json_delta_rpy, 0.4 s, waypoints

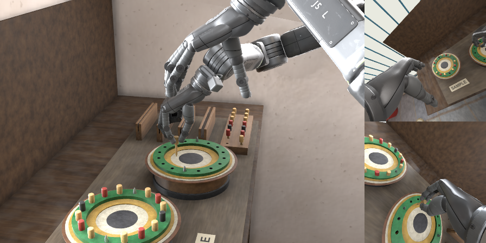R 523 26 164, 2 0 -100, 99 13 2, 6, tips 15 36 124, 24 55 125, 6 58 125, -10 41 61, -21 40 55. L 414 320 394, 0 0 -100, -100 5 0, 96, tips 15 12 123, 21 -106 124, 4 -106 125, -13 -107 122, -28 -104 102. Base. Camera 347 998 620, 15 -91 -39, -99 -16 0

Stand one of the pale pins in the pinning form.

{"right": {"position": {"x": 9.2, "y": 18.8, "z": -14.8}, "rotation": {"roll": -0.1, "pitch": -0.4, "yaw": 0.1}, "grip": 0.00, "thumb": {"thumb_x": 0.8, "thumb_y": 2.8, "thumb_z": -0.6}, "index": {"index_x": -0.9, "index_y": -1.5, "index_z": -0.1}, "middle": {"middle_x": 0.9, "middle_y": -0.9, "middle_z": -0.2}, "ring": {"ring_x": -0.1, "ring_y": -0.8, "ring_z": 0.4}, "little": {"little_x": 0.3, "little_y": 0.0, "little_z": -0.1}}, "left": {"position": {"x": -0.2, "y": -0.5, "z": -0.2}}, "base": {"forward": -0.1, "left": 0.1, "turn_left": 0.0}}
